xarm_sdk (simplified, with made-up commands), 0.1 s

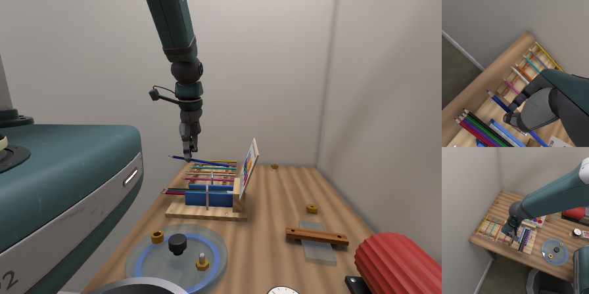R 136 494 998, 0 -44 -90, 5 90 -44, 0, tips 15 37 124, 16 57 125, 6 44 71. Base. Camera 256 -100 1184, -4 97 -25, 100 5 0
arm.set_servo_cartesian([135.6, 493.8, 998.1, -154.0, 1.4, 177.4])
arm.set_gripper_position(0)
arm.move_thumb(14.9, 37.3, 124.0)
arm.move_index(16.2, 56.5, 125.2)
arm.move_middle(6.3, 43.9, 70.6)
base.move(0.0, 0.0, 0.0)

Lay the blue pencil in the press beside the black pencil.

arm.set_servo_cartesian([130.1, 461.8, 985.4, -149.0, 0.6, 177.4])
arm.move_thumb(15.7, 38.9, 124.3)
arm.move_index(16.8, 54.7, 125.0)
arm.move_middle(6.3, 43.8, 70.4)
base.move(-0.1, 0.0, 0.0)
